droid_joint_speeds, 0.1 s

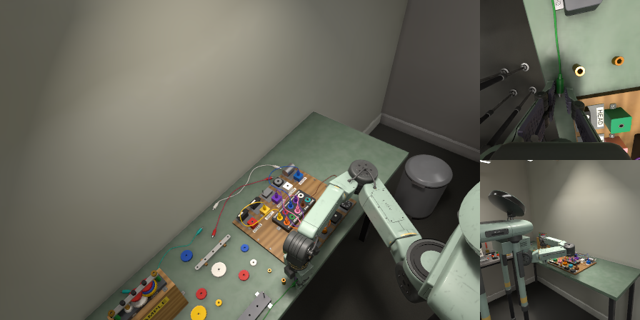R joints 38 93 -79 134 -81 96 -163, 527 163 20, 0 0 -100, 98 -19 0, 18. Torso joints 583. Base. Camera 267 515 1129, 53 -42 -73, -72 -68 -14

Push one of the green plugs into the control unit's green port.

[-0.13, 0.02, -0.02, -0.08, -0.01, -0.01, 0.05, 0.85, 0.000, 0.000, 0.000, 0.00]
